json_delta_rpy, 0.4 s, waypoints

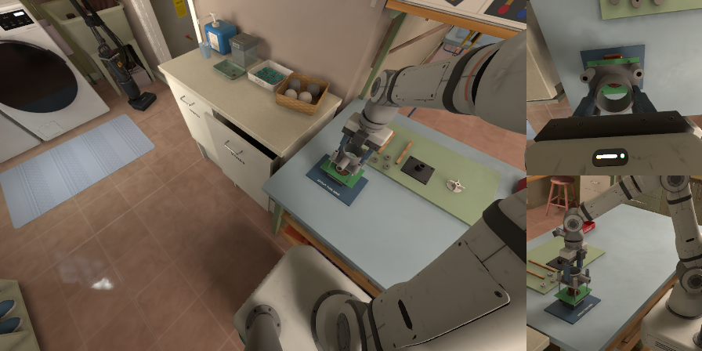R 443 253 153, 0 0 -100, 0 -100 0, 64. Base. Camera -26 198 626, 38 37 -85, 69 -72 0

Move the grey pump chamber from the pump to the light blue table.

{"arm": {"position": {"x": 5.5, "y": -39.0, "z": 35.1}, "rotation": {"roll": 0.1, "pitch": 0.0, "yaw": 0.0}, "grip": 0.23}, "base": {"forward": 0.1, "left": 0.0, "turn_left": 0.0}}
